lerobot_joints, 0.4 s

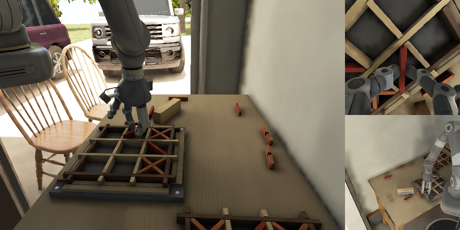R joints 67 39 30 136 -54 23 -97, 333 -195 57, -1 10 -100, -9 99 10, 6, tips 0 -16 176, 30 115 165, 0 14 179, -30 108 169. Torso joints 879. Base. Camera 92 -755 396, 51 74 -44, 82 -58 -3
{"j1.pos": 67.5, "j2.pos": 38.7, "j3.pos": 29.9, "j4.pos": 136.3, "j5.pos": -53.8, "j6.pos": 22.6, "j7.pos": -96.6, "grip.pos": 4, "thumb_x.pos": 0.0, "thumb_y.pos": -15.7, "thumb_z.pos": 176.0, "index_x.pos": 30.3, "index_y.pos": 115.5, "index_z.pos": 164.9, "middle_x.pos": 0.0, "middle_y.pos": 13.7, "middle_z.pos": 178.6, "ring_x.pos": -30.3, "ring_y.pos": 108.3, "ring_z.pos": 168.9, "t1.pos": 879.4, "forward.pos": 0.0, "left.pos": 0.0, "turn_left.pos": 0.0}

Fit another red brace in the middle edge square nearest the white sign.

{"j1.pos": 65.7, "j2.pos": 40.0, "j3.pos": 27.7, "j4.pos": 135.8, "j5.pos": -54.9, "j6.pos": 20.9, "j7.pos": -94.8, "grip.pos": 2, "thumb_x.pos": 0.0, "thumb_y.pos": -15.8, "thumb_z.pos": 176.0, "index_x.pos": 30.3, "index_y.pos": 115.8, "index_z.pos": 164.8, "middle_x.pos": 0.0, "middle_y.pos": 13.2, "middle_z.pos": 178.6, "ring_x.pos": -30.3, "ring_y.pos": 108.4, "ring_z.pos": 168.8, "t1.pos": 879.4, "forward.pos": 0.0, "left.pos": 0.0, "turn_left.pos": 0.0}
